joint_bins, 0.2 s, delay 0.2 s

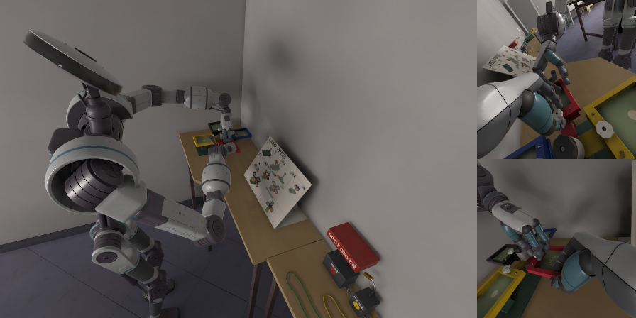R joints 49 6 -66 94 17 -50 87, 591 365 96, -8 74 -67, 99 10 -1, 4, tips 21 41 153, 24 76 155, 9 54 92. L joints 68 63 -65 77 115 -79 -89, 639 458 114, 1 0 -100, 7 100 0, 18, tips 26 -37 153, 34 -77 155, 7 -73 153. Torso joints 556. Base. Camera 200 -827 1019, 30 72 -62, 93 -36 3

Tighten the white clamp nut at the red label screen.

128 128 128 128 128 128 128 0 128 127 128 128 128 128 128 128 128 128 128 128 128 127 128 128 77 127 131 128 127 126 128 130 122 128 128 128 128 128
